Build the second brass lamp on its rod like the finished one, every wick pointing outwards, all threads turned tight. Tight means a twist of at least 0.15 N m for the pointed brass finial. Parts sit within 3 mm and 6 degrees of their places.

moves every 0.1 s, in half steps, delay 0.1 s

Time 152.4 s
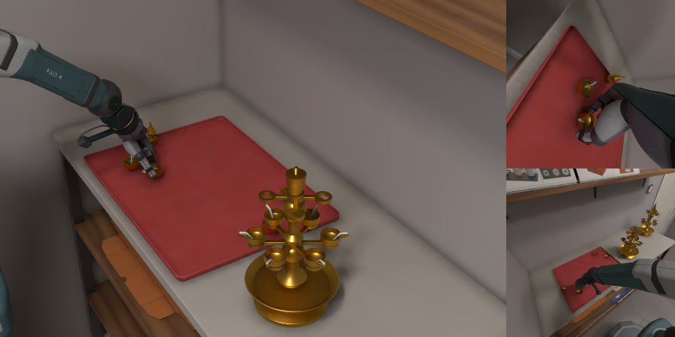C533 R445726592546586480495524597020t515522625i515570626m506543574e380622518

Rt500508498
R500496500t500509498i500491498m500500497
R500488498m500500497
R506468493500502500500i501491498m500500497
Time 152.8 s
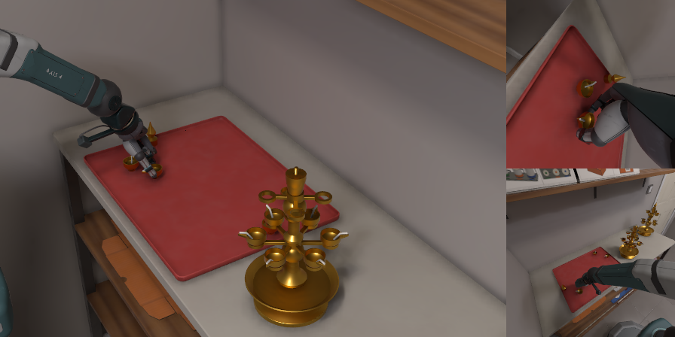C533 R445726592546586480495524597018t515524624i515569625m507544571e380622518

R513452482500504500500m500500497
R526442461500510500500
R540440440500516500500m500500497
R549444426500518498500
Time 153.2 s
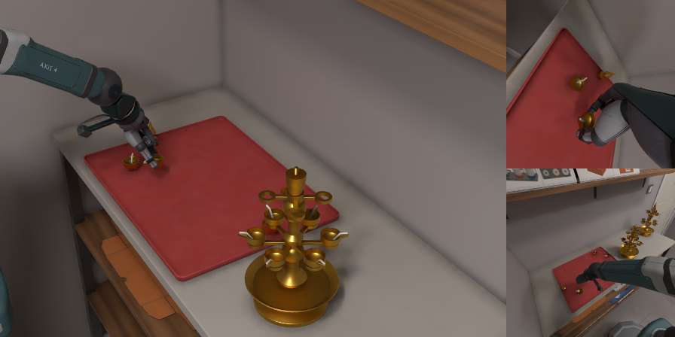C533 R448717587546586479499524597018t515524624i515569625m506544567e377620513

R553452418499520498500
R556456415498522500500m500501498
R558454415498522500500
R558454415498522500500
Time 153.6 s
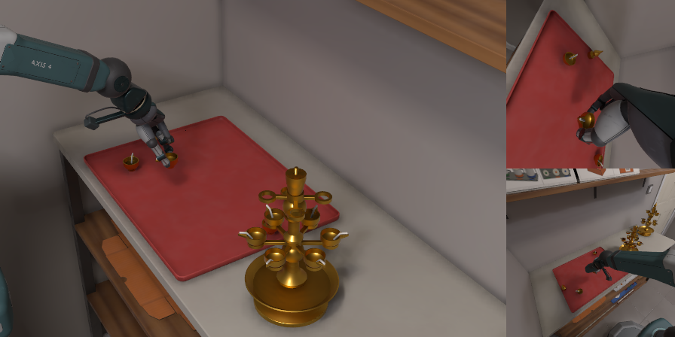C533 R458706571543586472513524596018t515524624i515569625m506544565e373618505

R558454413498522500500
R559456411498522500500
R558454413498522500500
R556452413498522500500
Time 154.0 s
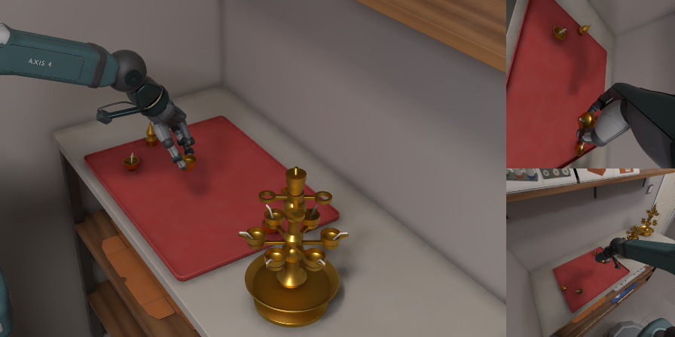C533 R469697554538586465529525592018t515524624i515569625m506545564e371618502

R557454411499522498500
R559454411499522498500
R559454411498520500500
R556454413498520500500
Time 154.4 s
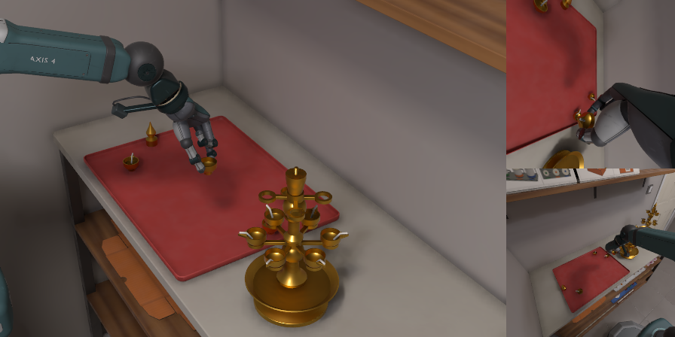C533 R480686536532586459543525587018t515524624i515569625m506545564e373618501

R556452413498520500500
R556452413498518500500
R556452413498518500500
R554452412498518500500
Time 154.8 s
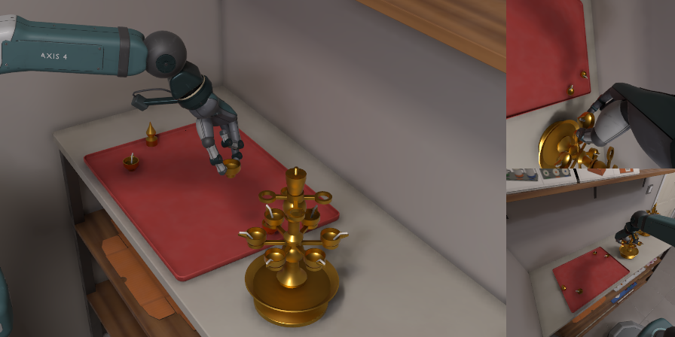C533 R492676519525585454555526579018t515524624i515569625m506545564e379619500

R552452414499516498500
R548460421499514498500
R541472434498512500500
R528496453498508500500
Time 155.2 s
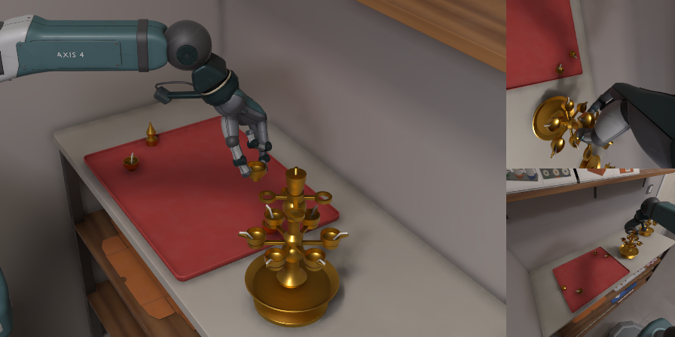C533 R503666502520585451565526572018t515524624i515569625m506545564e388621499

R515518473
R503516486500502500500
R501506494
hold
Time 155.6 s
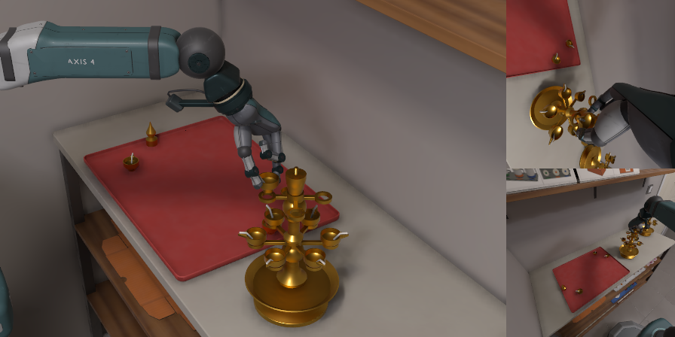C533 R507668495518585450567527569018t515524624i515569625m506545564e392622498

hold
R498504500
R498508500
R498512500
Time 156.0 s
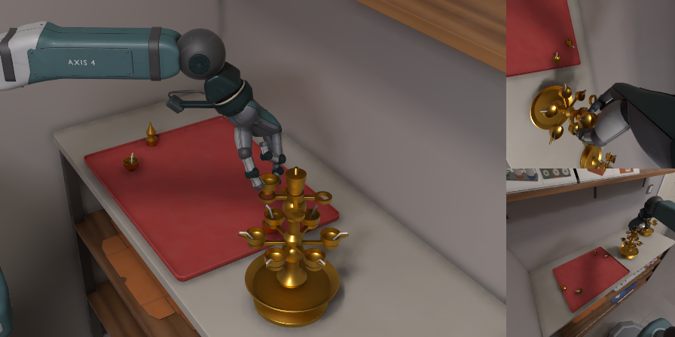C533 R507668495518585450567527569018t515524624i515569625m506545564e392622498

R498512500500500500500
R500512500
R500510502
R502506511500498500500
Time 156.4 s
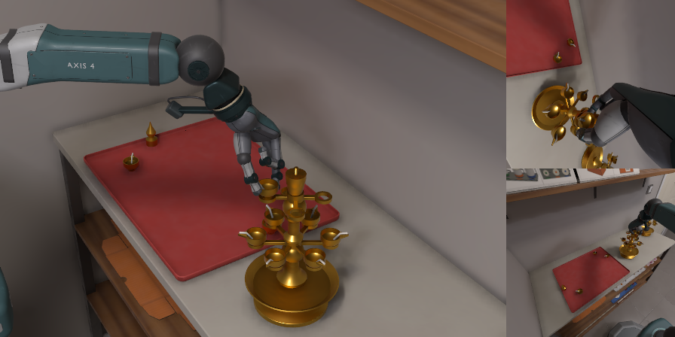C533 R506671495518585450568527569018t515524624i515569625m506545564e392622498

R502502519500496500500
R501500515
hold
hold
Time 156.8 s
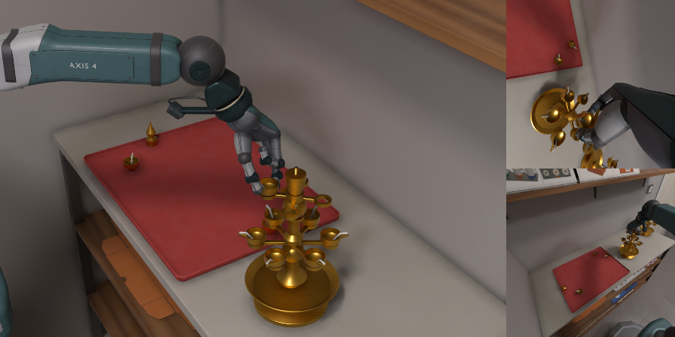C533 R507672497518585450566527570018t515524624i515569625m506545564e392622498

Rt501506499i501493499m500500499
Rt500502500i500498500
Rt500499500i500501500m500500501
Rt500497500i500503500m500500501
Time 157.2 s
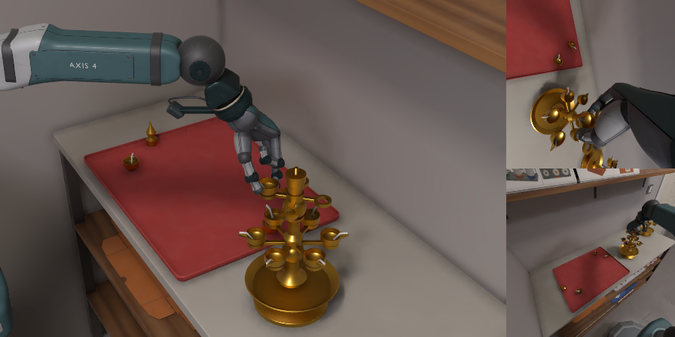C533 R507671497518585450566527570019t515523624i515570625m506545563e392622498

Rt500496500i500504500
hold
Rt500497500i500503500m500499502
Ri500502500m500499505
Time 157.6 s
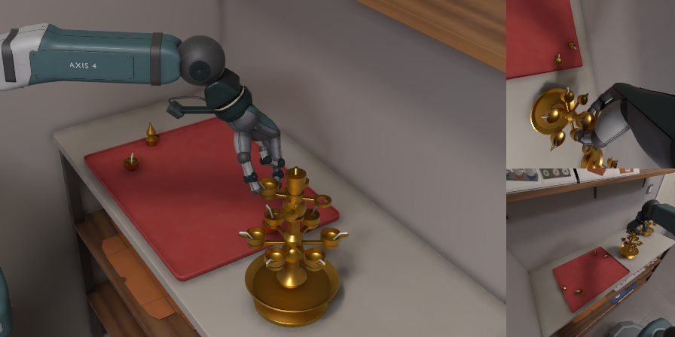C533 R507671497518585450566527570024t515520624i515573625m506545564e392622498

Ri500502500m500499507
Rt500499500m500500506
R501496502m500500505
R506478510
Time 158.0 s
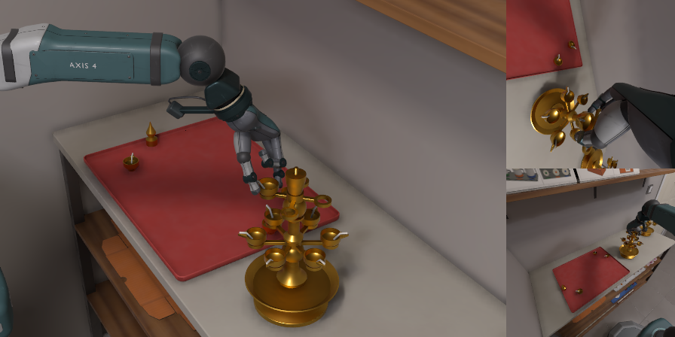C533 R507671497518585450566527570026t515518624i515576625m506543571e392622498

R509464523502500500500t500499500i500501500m500500502
R510466544506502499500
R509482564511506498500
R507516572517512498500
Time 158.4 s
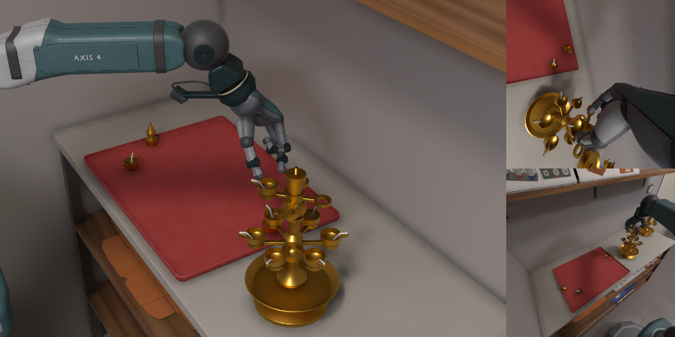C533 R508666503518586452567525570028t515517624i515577625m506543574e394623499

R505550573521518497500
R504574569523520497500
R503584563523520499500
R502590558521520499500
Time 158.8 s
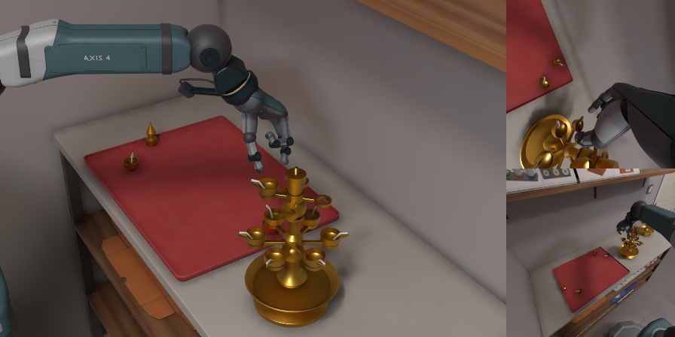C533 R509677519514592464576513564028t515517624i515577625m506543574e396624503

R502594558521518499500
R500594558518516500500
R502592558518516500500
R503592556518514500500
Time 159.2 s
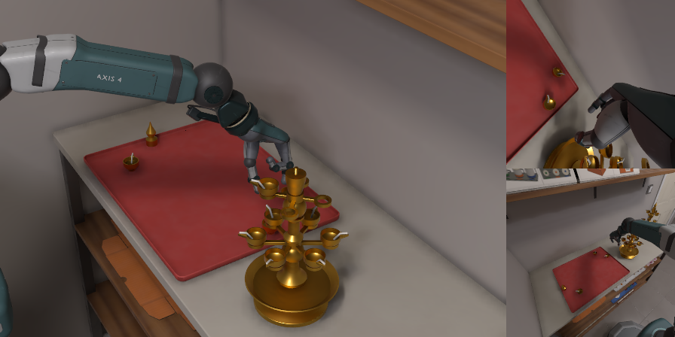C533 R510697532509597476584505554028t515517624i515577625m506543574e399626506

R501590554516512500500
R501574539512508501500
R499554522506504499500
R498528510
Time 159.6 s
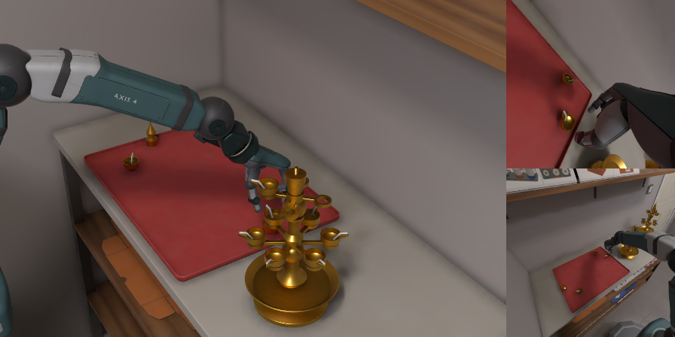C533 R510713541507599485588501548028t515517624i515577625m506543574e404628509

R499510504
hold
hold
R500514500
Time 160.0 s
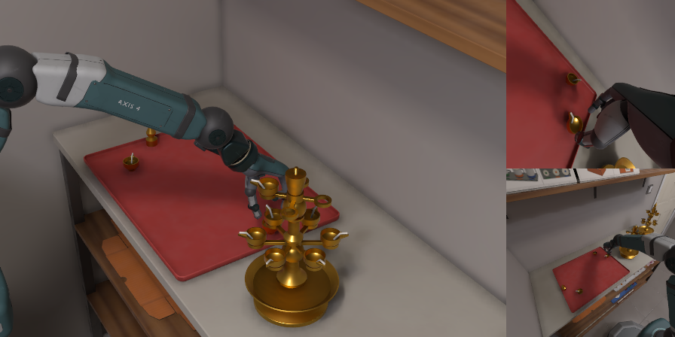C533 R510717542508599486588500547028t515517624i515577625m506543574e405629509

R500528500
R500534500
R500528500
R500522500
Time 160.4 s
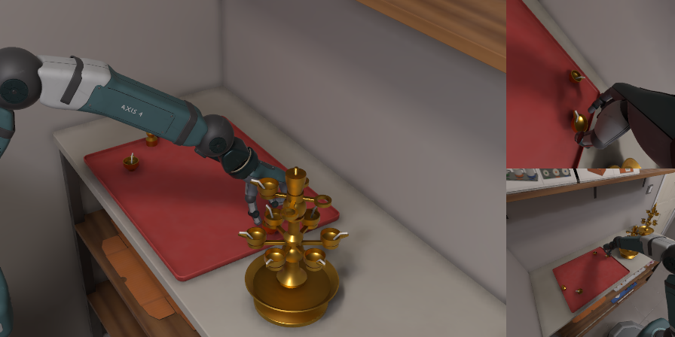C533 R510722542508599486588500547028t515517624i515577625m506543574e407630510

R500514500
R500508500
hold
hold
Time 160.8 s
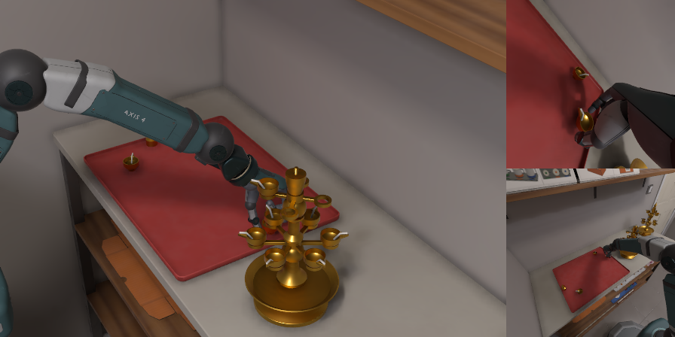C533 R510725542508599486588500547028t515517624i515577625m506543574e408631510

Rt500506500i500494500
Rt500512500i500488500
Rt500508500i500491500
Ri500496499
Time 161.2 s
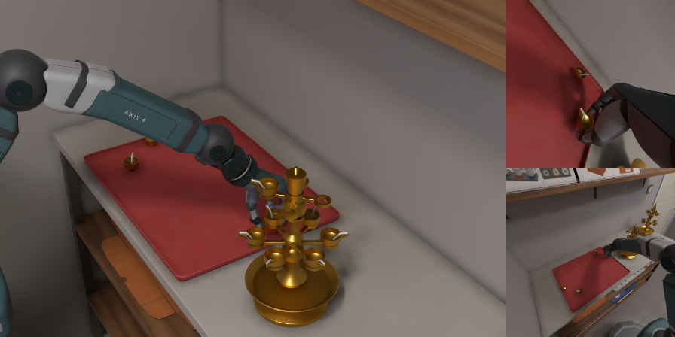C533 R510725542508599486588500547018t515524624i515570626m506543574e408631510

Rt501506498i501494498m500500497
Rt501508498i501493498
R500498500t501509498i501491498m500500497
R500494500m500500497
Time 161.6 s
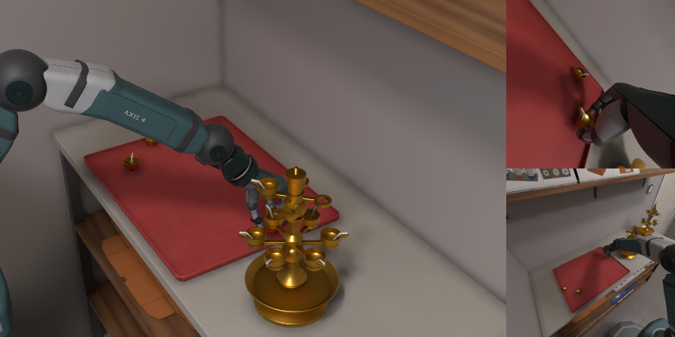C533 R510725542508599486588500547017t515524624i515569625m506544571e408631510

R500486500m500500497
R499466496m500500497
R502444492500502500500
R507422479500504500500m500500497
